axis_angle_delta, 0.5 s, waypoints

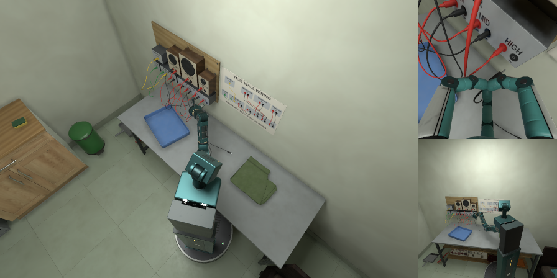R 710 191 286, 73 3 -69, -11 -98 -16, 0, tips 0 -7 138, 6 4 136, -9 5 137. Base. Camera -314 -129 1620, 50 12 -86, 22 -98 0

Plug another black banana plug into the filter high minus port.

position: 0.2 -0.2 0.2; rotation: 0.56 -0.62 0.55 0.3; gripper: 0.5; thumb: 0.0 1.7 -1.3; index: -1.6 -0.9 -1.4; middle: 1.8 -1.0 -1.7
base: 0.0 0.0 0.0
